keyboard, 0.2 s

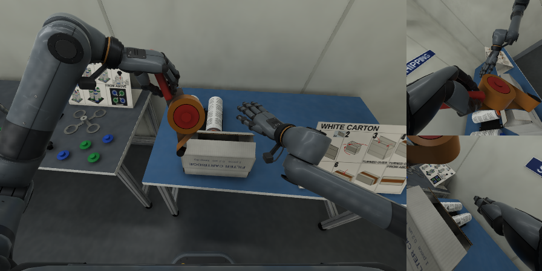R 172 474 385, -12 93 34, -34 -36 87, 28, tips 58 103 74, 33 142 96, 6 153 102, -22 144 97. L -102 297 392, 24 95 20, -94 28 -20, 16, tips 17 -30 123, 25 -62 125, 6 -62 124, -14 -61 121. Base. Head 0 52. Camera 1517, 0 78 62, 100 0 0

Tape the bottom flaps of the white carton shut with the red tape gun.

R> d9 f26 s14 k1 q1 x1 L> d45 r11 w9 i11 e6 j3 x15
